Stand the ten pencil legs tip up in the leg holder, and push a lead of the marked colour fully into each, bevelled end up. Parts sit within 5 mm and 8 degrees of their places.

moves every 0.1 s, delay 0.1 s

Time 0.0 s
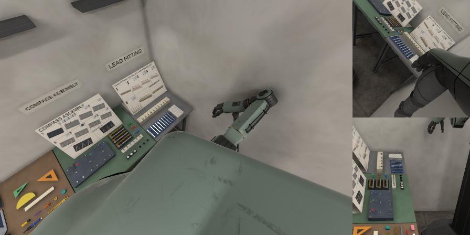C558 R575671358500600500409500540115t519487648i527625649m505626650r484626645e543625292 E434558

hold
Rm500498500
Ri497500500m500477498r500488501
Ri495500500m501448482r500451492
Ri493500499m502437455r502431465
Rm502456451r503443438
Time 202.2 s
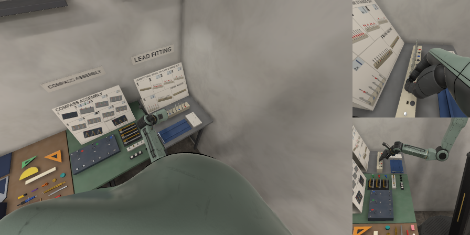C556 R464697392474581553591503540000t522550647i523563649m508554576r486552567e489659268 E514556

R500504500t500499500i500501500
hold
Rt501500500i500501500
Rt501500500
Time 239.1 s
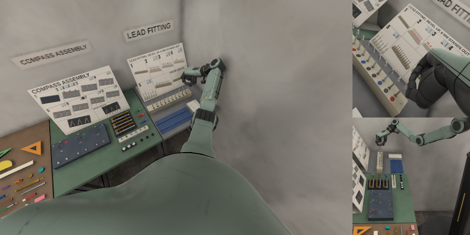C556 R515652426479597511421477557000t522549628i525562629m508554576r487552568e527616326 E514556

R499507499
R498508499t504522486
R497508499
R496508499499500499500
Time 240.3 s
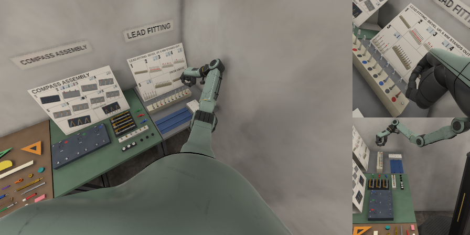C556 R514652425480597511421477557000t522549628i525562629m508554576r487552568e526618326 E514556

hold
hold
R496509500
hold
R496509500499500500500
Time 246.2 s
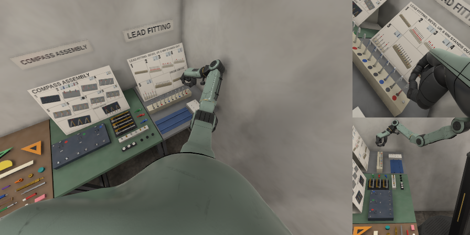C556 R514654426479597511422477558000t519550627i526561629m508554577r486551568e527618326 E514556

R496503499t505512494i502489494
Rt504510496i501492496r500499501
R497504500t504507497i501494497m500499502r500499502
R498505500t504504499i500497499m500499503r500499503
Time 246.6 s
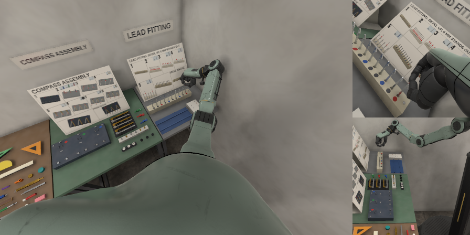C556 R514653425479597511422477558000t520550628i527561629m508554579r487550570e526618325 E514556

R499507500t503503499i499498499m500499503r500499503
R499509501m500500503r500499503
R499511501
R499511501t502505498i500496499
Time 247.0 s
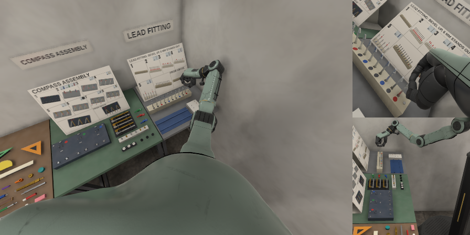C556 R514654425479597511422477558000t521549628i525562629m508552583r487549574e526618325 E514556

R500512500
Rt503506498i501495499
R499511500t503507498
R500511501i501494499
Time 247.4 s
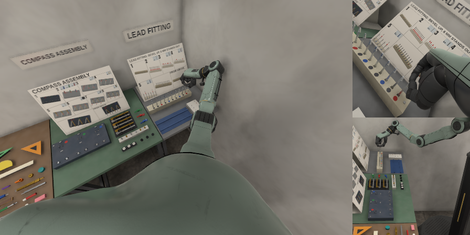C556 R514654426479597511422477558000t521549627i526562628m508553584r487549575e526618325 E514556

R500512501t503508497i501494498m500500499r500500499
R501512502i501493498
Rt503509497r500501499
R502512502i501492497
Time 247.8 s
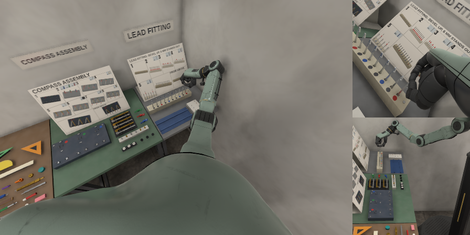C556 R514654426479597511422477557000t521549627i526562628m508553583r487549574e527618326 E514556

Rt503510496m500500499
Ri500491497r500500499
Rt502511496
Rt503511495i501490496m500500499
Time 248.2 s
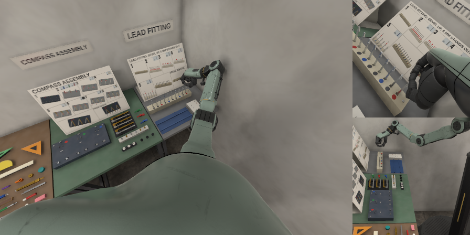C556 R515654426479597511422477557000t521549627i526562628m508553582r487550573e527617326 E514556

hold
R500510501t503512494i502489495m500500499r500500499
R500505500t503513494m500500498r500501498
R500497499m500501497r500501497
R503487494500500500500t503510496i501491496m500500497r500501497
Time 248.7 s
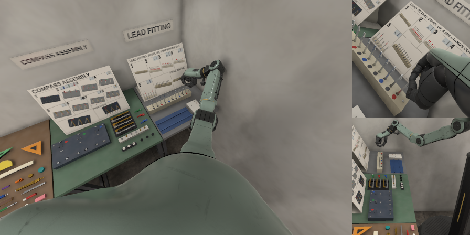C556 R515654426479597511422477558000t521549627i526562629m508553581r487550572e527617326 E514556

R507481488504499499500t503509496i501492496m500500498
R512489481510498496500t503505497i501496497m500499502r500499502
R515502477516496494500t502498499i499503500m500499506r500498507
R516511472521494492500t501494500i498508501m500501509r500497508
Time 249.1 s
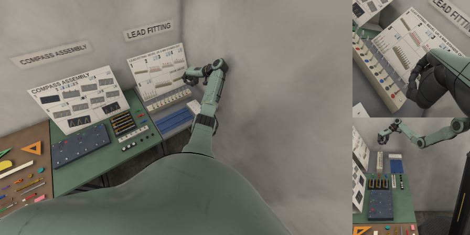C556 R518648421482597518420475555000t521549628i526562630m508553578r487551569e528623321 E514556

R519515469525494491500m500500508r500499507
R520517467527493491500m500500503r500500504
R521517465527493490500m500500502
R521518466527493490500m500500502r500500501
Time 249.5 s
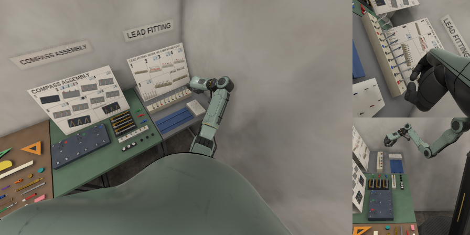C556 R527653409491586550412469537000t522544628i524569631m508552588r487548579e527642301 E514556

R520518468527493490500
R520517470526494490500
R519517471524494491500
R517519473523495492500
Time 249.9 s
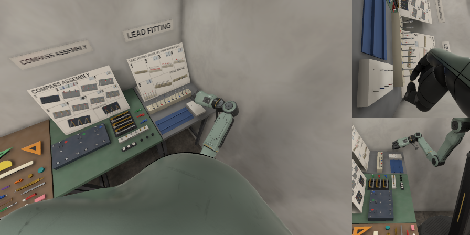C556 R536659396496560580405473516000t522543628i524570631m508552590r487548580e523653280 E514556

R515521477523496492500
R511522484519497494500
R506520492513499497500
R502515498508500499500
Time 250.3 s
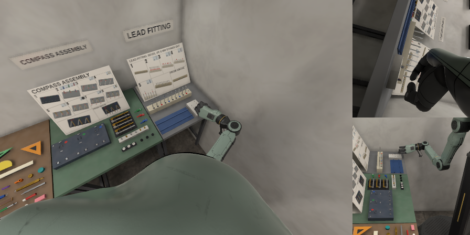C556 R542667387495531595402480502000t522543628i524570631m508552590r487548580e520657269 E514556

R500507500503500499500
hold
hold
hold
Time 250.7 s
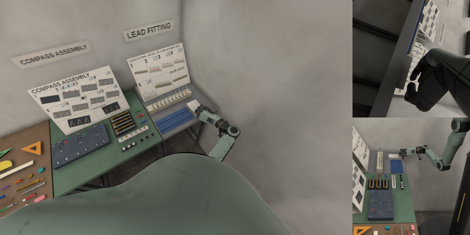C556 R542670387496524597402482500000t522543628i524570631m508552590r487548580e520658267 E514556

R500503500
R500506500
R500506500
R500505500
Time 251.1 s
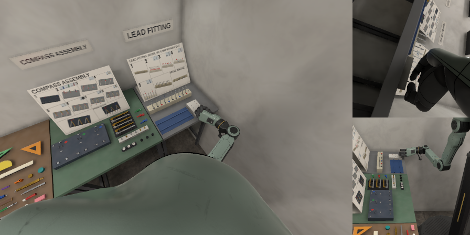C556 R542672386496524597402482500000t522543628i524570631m508552590r487548580e520658267 E514556

R500504500
Rt501500501
hold
Rt502501501i500498500
Rt502504501i501495500
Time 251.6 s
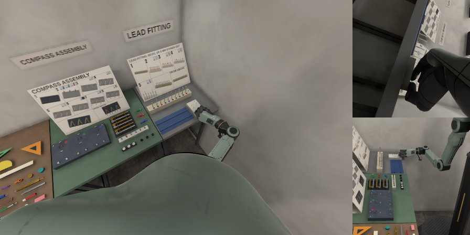C556 R542673387496524597402482500000t521544628i524570631m508552590r487548580e520658268 E514556

hold
Rt502504500i501495500
Rt501500499i500499499
Rt501503498i500497498m500500499r500500499
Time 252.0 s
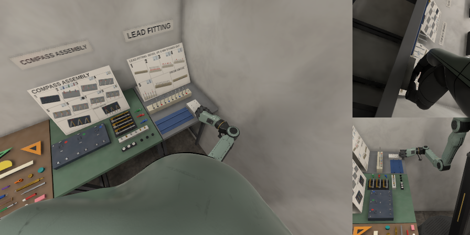C556 R543673387496524597402482500000t521547629i525565631m508552590r487548580e520658268 E514556

Rt502504498i501496498m500500496r500500497
Rt502505498i501495498r500500496
Rt502503499i501497499m500500496r500500496
Rt501502499i500497498m500500496r500500497
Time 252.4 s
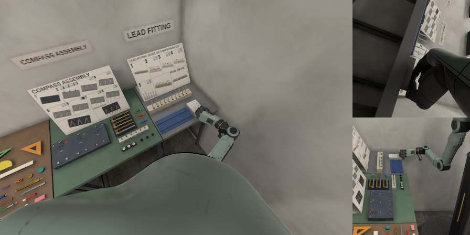C556 R542673387496524597402482500000t521549628i525564630m508552586r487548576e520658268 E514556

R500499500m500500496r500501497
R500495500m500500497
R500487500498500500500i500498500m500501498r500501498
R498479502495500500500i500499500m500501498r500501498
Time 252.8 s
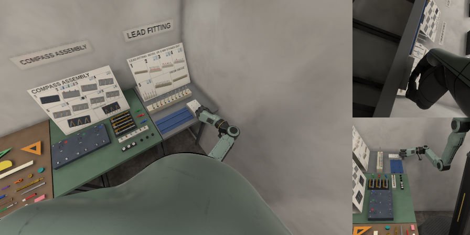C556 R542671386496525597402482500000t522549628i525563629m508552581r487549573e520658267 E514556

R491475509493500501500t501501499m500500499r500501499
R482475519491500501500m500500501
R473476528490500501500r500500501
R468477534489500501500
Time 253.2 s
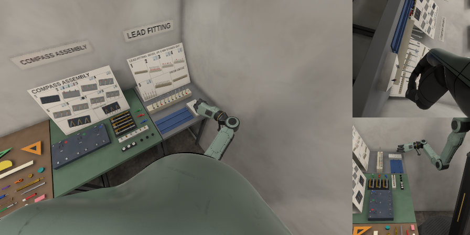C556 R537661392496536593402481503000t522548628i525562630m508553581r487550571e520657271 E514556

R466477536489500501500
R465476536490499501500t500502499i500499500
R465476536490499501500t500503499i500498500m500500499r500500499
R466479536489500501500t501503499m500500498
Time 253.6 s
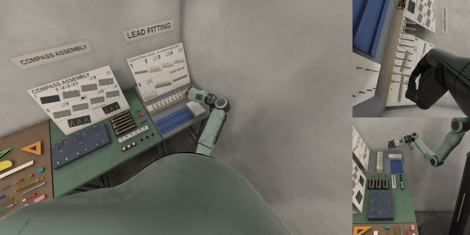C556 R522652408495551586402480505000t522548628i525562630m508553581r487550572e520652284 E514556

R470489536490500501500
R475498535492500501500i501498499
R485505524494500500500t501504498
R493508512m500500501
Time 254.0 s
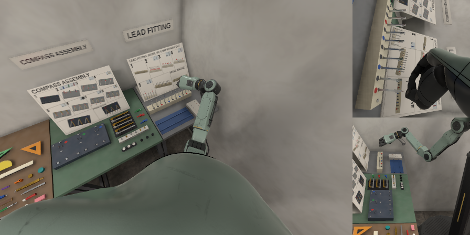C556 R510648423494563578402480508000t522548628i526562630m509553579r487550571e519644300 E514556

R497506503
R499502500
Rt500503499m500500499
Rt500502499i499499499m499500500
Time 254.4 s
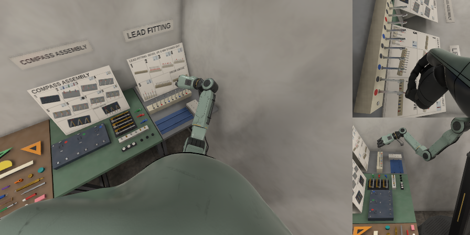C556 R508650424494564577402481509000t522549628i526562630m508553580r487550571e518642303 E514556

Rm500500501r500500501
R500501499
R500503499
Rm500500501
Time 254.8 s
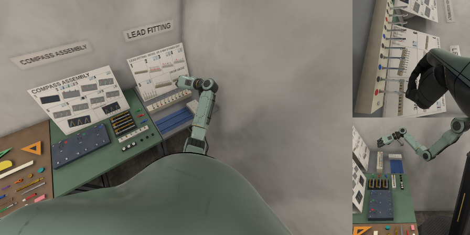C556 R508651424494564577402481509000t522549628i525562630m508553581r487550572e518642303 E514556

R500502500
hold
R500501500
R500501500
